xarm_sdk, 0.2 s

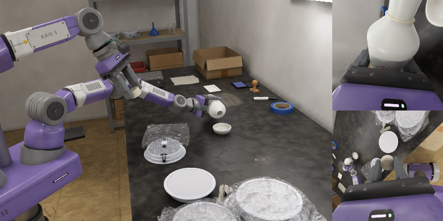R 421 225 400, 30 30 -91, 9 -95 -29, 35. L 339 884 75, 47 83 -31, -16 -26 -95, 80. Camera 1027 -397 699, -57 72 -40, 80 59 -8
right.set_servo_cartesian([420.7, 224.8, 400.1, -162.3, -18.0, -0.4])
right.set_gripper_position(317)
left.set_servo_cartesian([339.1, 884.5, 75.2, -107.9, 0.5, -30.0])
left.set_gripper_position(724)

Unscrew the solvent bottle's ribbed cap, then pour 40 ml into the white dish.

right.set_servo_cartesian([420.6, 224.4, 400.2, -162.2, -18.0, -0.4])
right.set_gripper_position(231)
left.set_servo_cartesian([339.0, 884.1, 75.9, -107.8, 0.6, -30.0])
left.set_gripper_position(665)
